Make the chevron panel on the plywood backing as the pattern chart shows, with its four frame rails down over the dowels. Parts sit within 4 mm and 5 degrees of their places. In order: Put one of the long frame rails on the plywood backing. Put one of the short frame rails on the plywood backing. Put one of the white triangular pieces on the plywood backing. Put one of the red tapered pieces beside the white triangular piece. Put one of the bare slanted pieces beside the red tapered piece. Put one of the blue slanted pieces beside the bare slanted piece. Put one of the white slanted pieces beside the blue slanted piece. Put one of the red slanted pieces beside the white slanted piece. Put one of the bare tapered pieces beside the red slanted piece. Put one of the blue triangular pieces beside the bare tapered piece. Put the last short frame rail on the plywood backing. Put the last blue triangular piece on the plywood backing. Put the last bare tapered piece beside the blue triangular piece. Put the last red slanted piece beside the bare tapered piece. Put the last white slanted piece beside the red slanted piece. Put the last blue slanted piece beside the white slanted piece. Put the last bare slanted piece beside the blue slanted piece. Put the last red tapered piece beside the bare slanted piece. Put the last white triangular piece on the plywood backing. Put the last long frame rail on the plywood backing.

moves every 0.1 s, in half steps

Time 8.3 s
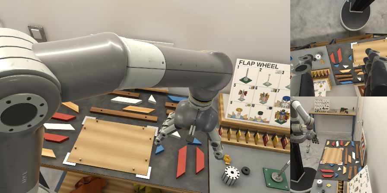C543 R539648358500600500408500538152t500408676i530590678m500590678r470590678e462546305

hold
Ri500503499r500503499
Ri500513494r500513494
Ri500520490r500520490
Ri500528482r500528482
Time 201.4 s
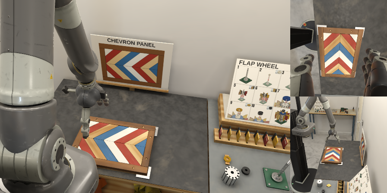C543 R452686418500600500517500598152t500410677i530591678m500590678r470591678e449528376

hold
hold
hold
hold
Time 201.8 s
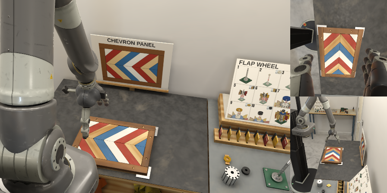C543 R452686418500600500517500598152t500408676i530591678m500590678r470591678e449528376

hold
hold
hold
hold
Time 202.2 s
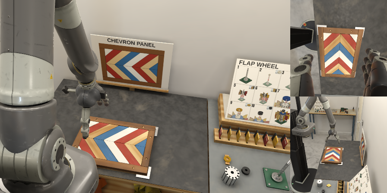C543 R452686418500600500517500598152t500408676i530591678m500590678r470591678e449528376

done
